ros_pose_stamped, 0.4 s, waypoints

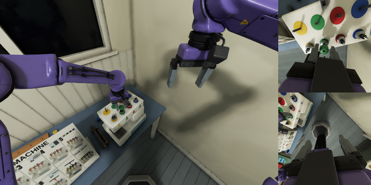R 389 -170 1267, 0 0 -100, 0 -100 0, 94. L 492 96 1010, 0 0 -100, 35 -94 0, 40. Base. Camera 133 -3 1465, 73 -2 -68, -3 -100 0
right_pose: {position: {x: 0.3887, y: -0.1701, z: 1.2672}, orientation: {x: -1.000, y: 0.000, z: 0.000, w: 0.001}}
right_gripper: {position: 0.0940}
left_pose: {position: {x: 0.4915, y: 0.0962, z: 1.0098}, orientation: {x: -0.984, y: -0.180, z: -0.003, w: 0.000}}
left_gripper: {position: 0.0397}
base: {forward: 0.0000, left: 0.0000, turn_left: 0.000}

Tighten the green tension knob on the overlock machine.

right_pose: {position: {x: 0.3890, y: -0.1693, z: 1.2673}, orientation: {x: -1.000, y: 0.000, z: -0.001, w: 0.001}}
left_pose: {position: {x: 0.4917, y: 0.0972, z: 1.0098}, orientation: {x: -0.980, y: -0.199, z: -0.003, w: 0.000}}
left_gripper: {position: 0.0000}
